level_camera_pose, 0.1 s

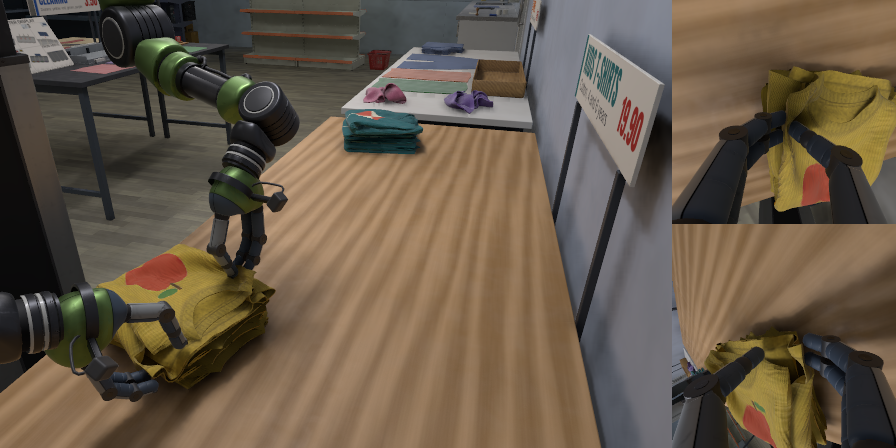R -218 434 480, 47 79 40, -61 62 -49, 42, tips 0 -30 145, 12 29 147, -12 29 147. L -148 402 656, -4 99 -16, -57 -15 -81, 0, tips 0 13 146, 12 -5 148, -12 -5 147. Base. Camera 504, 0 45 89, 100 0 0
R445608370547579540439562451042t500500500i500500500m500500500 L463601414496599484443485419000t500500500i500500500m500500500 B500500500

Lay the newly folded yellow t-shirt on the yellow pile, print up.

R445609370547579540439562451033t500505500i500495500m500495500 Lt500464477i500529482m500527484
